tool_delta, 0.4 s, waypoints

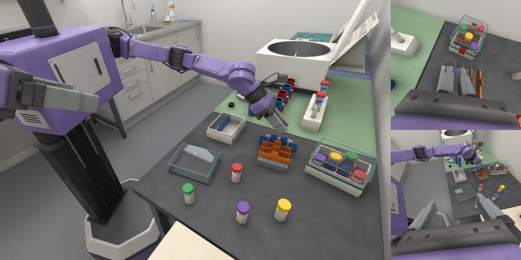R -220 145 304, 54 57 62, 78 -6 -63, 94. L 258 384 499, 62 71 -33, -47 0 -88, 16. Camera 482, -4 61 79, 100 6 0

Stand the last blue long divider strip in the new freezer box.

R500500500 L476499527501500499500
